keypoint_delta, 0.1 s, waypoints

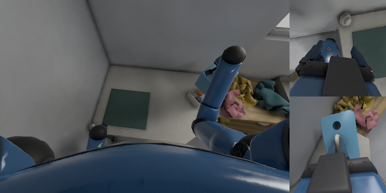R 423 561 448, 36 86 37, 55 13 -82, 13. L -279 802 145, -30 94 15, 46 0 89, 94. Camera 904, 0 89 45, 100 0 0

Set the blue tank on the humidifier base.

R500508499512502487497499508 L500500499500500500498501501
